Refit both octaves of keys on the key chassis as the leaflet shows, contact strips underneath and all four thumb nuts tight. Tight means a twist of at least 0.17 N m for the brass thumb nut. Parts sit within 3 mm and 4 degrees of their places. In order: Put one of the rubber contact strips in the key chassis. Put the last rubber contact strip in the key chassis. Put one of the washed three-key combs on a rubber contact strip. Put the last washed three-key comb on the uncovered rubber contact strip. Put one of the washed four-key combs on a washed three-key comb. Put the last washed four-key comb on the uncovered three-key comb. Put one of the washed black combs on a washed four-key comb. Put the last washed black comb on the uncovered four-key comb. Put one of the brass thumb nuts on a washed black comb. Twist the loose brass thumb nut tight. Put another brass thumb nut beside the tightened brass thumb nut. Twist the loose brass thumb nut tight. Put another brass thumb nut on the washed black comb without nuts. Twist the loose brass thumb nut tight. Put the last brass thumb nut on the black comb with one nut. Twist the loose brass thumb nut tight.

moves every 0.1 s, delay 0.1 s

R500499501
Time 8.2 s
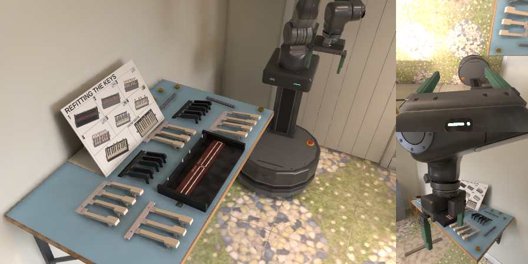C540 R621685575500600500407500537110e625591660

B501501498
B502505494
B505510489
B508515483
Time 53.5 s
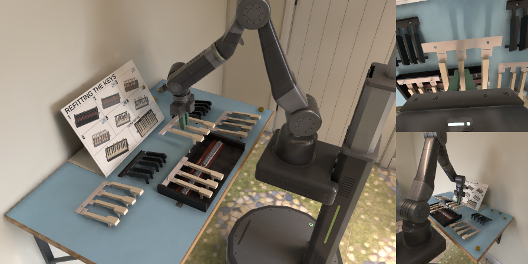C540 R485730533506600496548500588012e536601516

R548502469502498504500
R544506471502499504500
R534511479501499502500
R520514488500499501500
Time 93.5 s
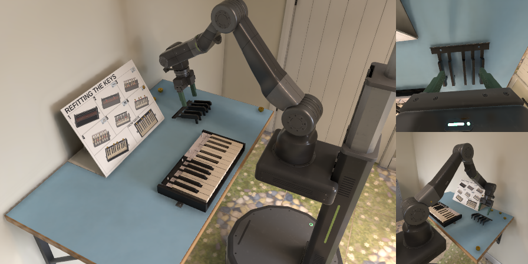C540 R486739595523596487547501588084e522621553

hold
hold
R503504499
R504510497501500499500
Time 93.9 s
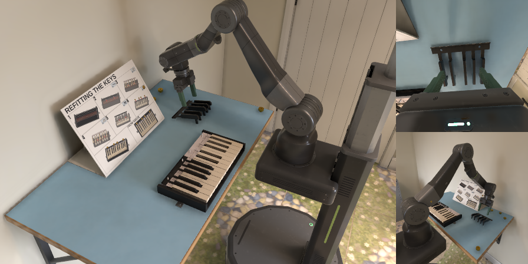C540 R486739595523596487547501588084e522621553

R505515497
R505517497
R505516497
R504513497
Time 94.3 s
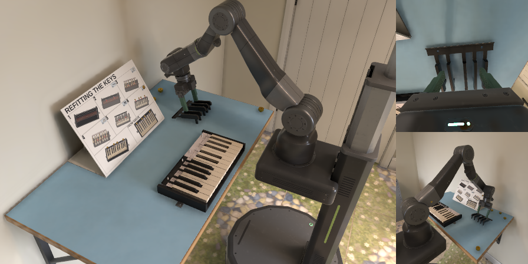C540 R488745594524596488547500588084e520623553

R502507499
hold
R501499500
R501499499500500500460
R501499499500500500460
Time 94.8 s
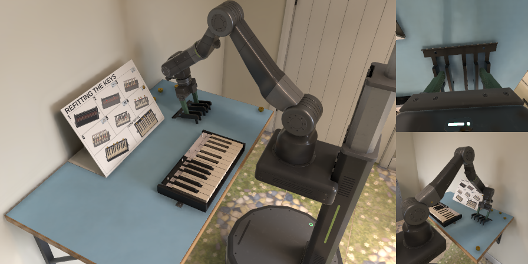C540 R489748593524596488547500588084e519625554

R501499499500500500460
hold
R500499499500500500460
R500499499500500500490
R501499500500500500490
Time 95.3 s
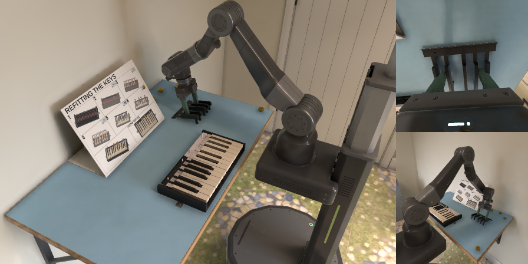C540 R489748593524596488547500588077e519625554

R501499500500500500490
hold
hold
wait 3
R501494499
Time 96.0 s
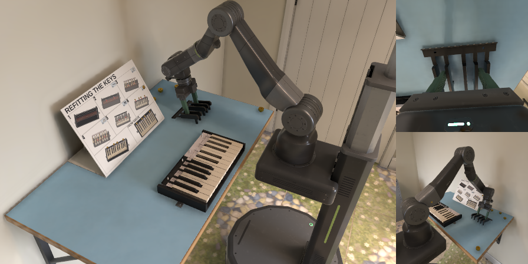C540 R489748593524596487547500588077e519625554

R501486499
R500475500
R500467500
R501463499
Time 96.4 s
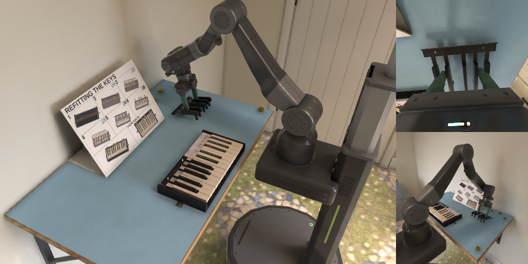C540 R489741593524596488547500588077e522622553

R501465499
R501473499
R501482500
R501491500
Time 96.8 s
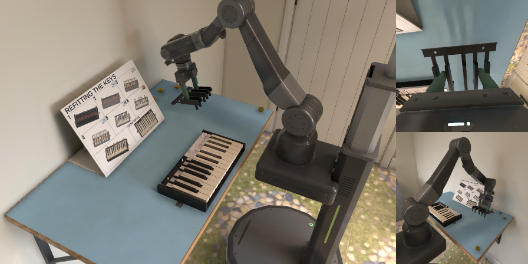C540 R489728593524596488547500588077e527615549

hold
R500499499
hold
R501499498
R503499492501500501500
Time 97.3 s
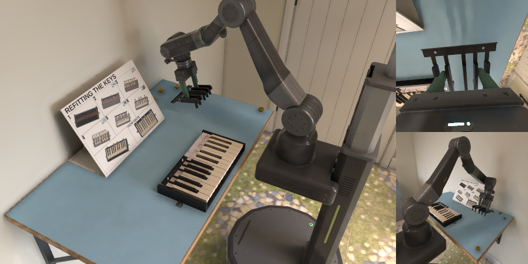C540 R489727593524596487547500588077e528615549

R504499484501500502500
R508499469502499503500
R511500456502499504500
R513499447502500505500
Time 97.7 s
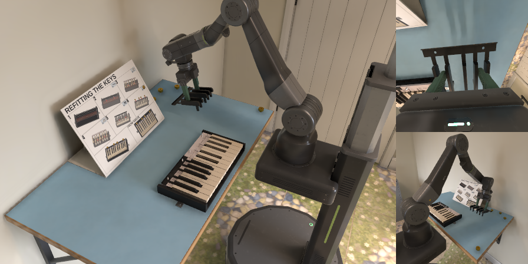C540 R490727586522597489546500589077e530611544

R514499445502500505500
R514499444502500505500
R514500444502500505500
R514500444502500505500
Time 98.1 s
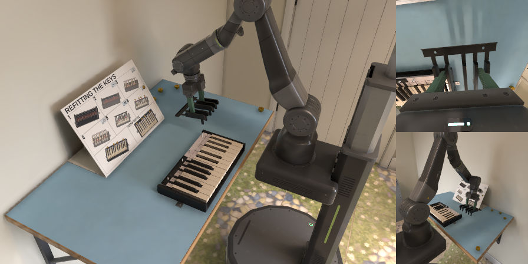C540 R496727563515599493546499589077e539601530

R515499444502500505500
R515499444502499505500
R514501445502499505500
R513505449502500505500
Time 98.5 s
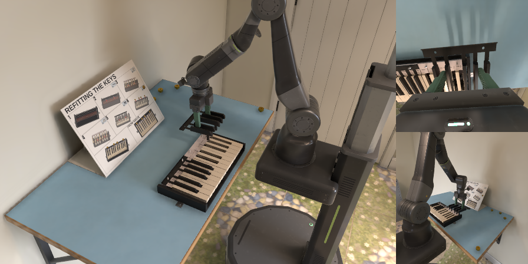C540 R502727540507600497546499589077e549595517

R511508457502500504500
R507511472
R503513486500500501500
R501509496
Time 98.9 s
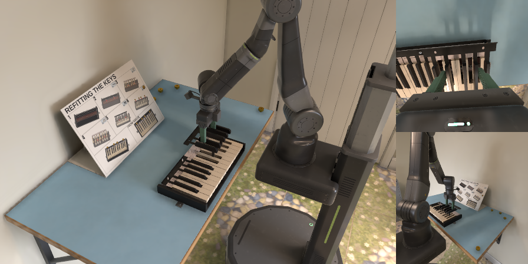C540 R506730522502600501545499589077e553593509

hold
hold
hold
hold
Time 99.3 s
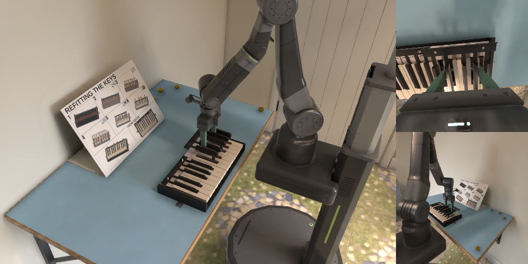C540 R506732521501600500546499589077e551594508

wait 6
R501500501
hold
hold
hold
R500507500499500501500
R501513500
